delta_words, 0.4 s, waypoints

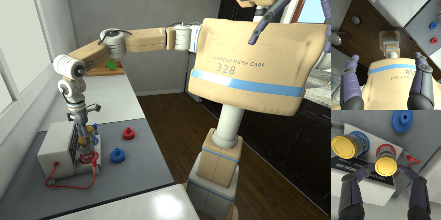R -319 464 552, 0 100 -1, 63 -1 -78, 50, tips 0 -33 146, 0 33 146. L 282 30 399, 0 100 0, -89 0 45, 126, tips 0 75 146, 0 -74 147. Base. Camera 609, 3 48 87, 100 -6 0

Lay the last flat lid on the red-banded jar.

R right 1 down 9 near 1 close 15t500503500i500495499 L right 0 B500500500
